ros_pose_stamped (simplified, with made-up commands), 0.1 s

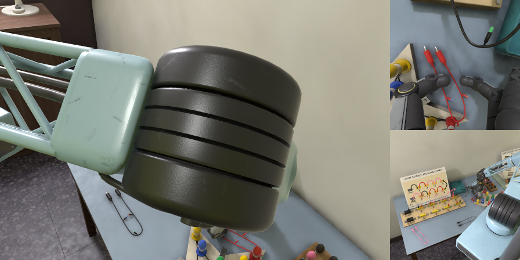R 496 -443 6, 10 11 -99, 92 -39 5, 18, tips 0 -22 158, 30 124 158, 0 20 160, -30 124 157. Base. Camera -15 -559 751, 70 36 -61, 52 -85 9
pose: {position: {x: 0.4957, y: -0.4433, z: 0.0057}, orientation: {x: -0.831, y: -0.552, z: -0.071, w: 0.018}}
gripper: {position: 0.0179}
thumb: {thumb_x: 0.0000, thumb_y: -0.0217, thumb_z: 0.1577}
index: {index_x: 0.0303, index_y: 0.1239, index_z: 0.1578}
middle: {middle_x: 0.0000, middle_y: 0.0195, middle_z: 0.1598}
ring: {ring_x: -0.0303, ring_y: 0.1243, ring_z: 0.1568}
base: {forward: 0.0000, left: 0.0000, turn_left: 0.000}

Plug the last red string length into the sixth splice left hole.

pose: {position: {x: 0.4955, y: -0.4432, z: 0.0057}, orientation: {x: -0.831, y: -0.552, z: -0.071, w: 0.018}}
gripper: {position: 0.0183}
thumb: {thumb_x: 0.0000, thumb_y: -0.0217, thumb_z: 0.1586}
index: {index_x: 0.0303, index_y: 0.1251, index_z: 0.1569}
middle: {middle_x: 0.0000, middle_y: 0.0196, middle_z: 0.1598}
ring: {ring_x: -0.0303, ring_y: 0.1246, ring_z: 0.1565}
